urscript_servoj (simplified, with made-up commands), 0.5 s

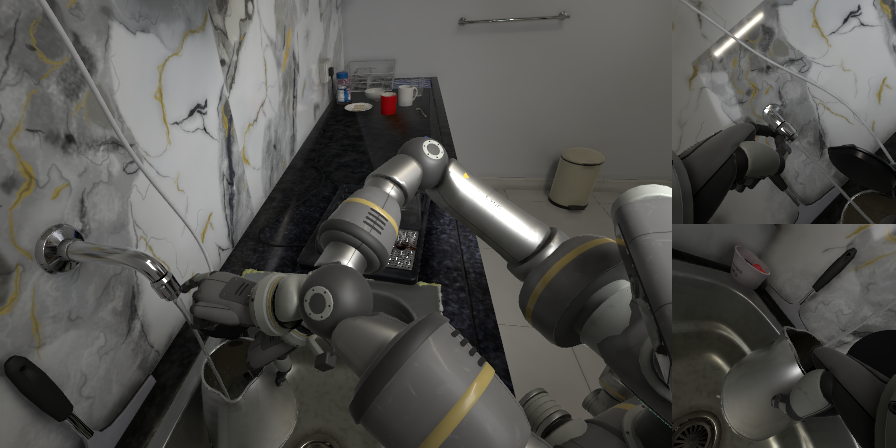R joints 11 136 37 104 84 -54 70, 801 -266 52, 2 -2 -100, 97 -25 2, 0, tips 12 32 104, 15 44 104, 3 42 105, -11 43 103, -23 56 91. L joints 160 -7 -82 57 -117 44 -139, 851 -260 238, 44 -36 -82, -64 52 -57, 0, tips 28 -65 79, 24 -92 102, 4 -34 54, -8 -32 49, -18 -31 46. Torso joints 29. Camera 790 103 588, -26 -79 -56, -93 35 -7
right: servoj([0.1870, 2.3754, 0.6460, 1.8065, 1.4621, -0.9363, 1.2219])
right: rq_move(255)
right: set_thumb([0.012, 0.032, 0.104])
right: set_index([0.015, 0.044, 0.104])
right: set_middle([0.003, 0.042, 0.105])
right: set_ring([-0.011, 0.043, 0.103])
right: set_little([-0.023, 0.056, 0.091])
left: servoj([2.7889, -0.1288, -1.4256, 0.9863, -2.0384, 0.7603, -2.4220])
left: rq_move(255)
left: set_thumb([0.028, -0.065, 0.079])
left: set_index([0.024, -0.092, 0.102])
left: set_middle([0.004, -0.034, 0.054])
left: set_ring([-0.008, -0.032, 0.049])
left: set_little([-0.018, -0.031, 0.046])
set_torso([0.029])

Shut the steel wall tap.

right: servoj([0.1941, 2.3769, 0.6437, 1.8149, 1.4452, -0.9384, 1.2349])
right: rq_move(254)
right: set_thumb([0.013, 0.062, 0.088])
right: set_index([0.016, 0.029, 0.097])
right: set_middle([0.004, 0.036, 0.102])
right: set_ring([-0.010, 0.037, 0.100])
right: set_little([-0.023, 0.055, 0.091])
left: servoj([2.7886, -0.1267, -1.4258, 0.9907, -2.0402, 0.7611, -2.4188])
left: set_ring([-0.008, -0.031, 0.049])
